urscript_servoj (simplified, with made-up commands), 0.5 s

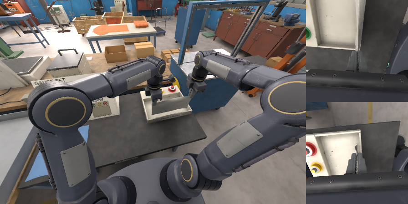R joints 14 8 8 93 -22 78 -93, 412 -338 987, 0 0 -100, -100 -1 0, 3. L joints -44 43 6 72 -17 82 -35, 409 -113 987, 0 0 -100, -100 -1 0, 2. Torso joints 416. Base. Camera 48 -20 1426, 63 -15 -76, -23 -97 0
right: servoj([0.2493, 0.1376, 0.1442, 1.6239, -0.3784, 1.3548, -1.6162])
right: rq_move(249)
left: servoj([-0.7684, 0.7429, 0.1029, 1.2510, -0.3002, 1.4275, -0.6192])
left: rq_move(249)
set_torso([0.416])
set_base([0.000, 0.000, 0.0000])

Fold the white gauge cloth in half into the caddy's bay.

right: servoj([0.2471, 0.1390, 0.1456, 1.6236, -0.3788, 1.3551, -1.6123])
right: rq_move(255)
left: servoj([-0.7663, 0.7393, 0.1026, 1.2544, -0.3007, 1.4278, -0.6214])
left: rq_move(255)
